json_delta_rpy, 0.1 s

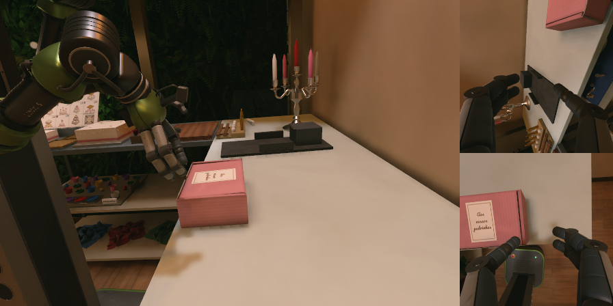R 494 -153 171, 34 5 -94, 14 -99 -1, 52, tips 0 -35 146, 12 34 147, -12 34 147. L 365 232 190, 91 12 -40, -40 -5 -91, 54, tips 0 36 146, 12 -35 147, -12 -35 147. Base. Camera 671 -584 331, -16 94 -31, 99 14 -8

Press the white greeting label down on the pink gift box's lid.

{"right": {"position": {"x": -0.1, "y": -3.2, "z": -0.1}, "grip": 0.51}}
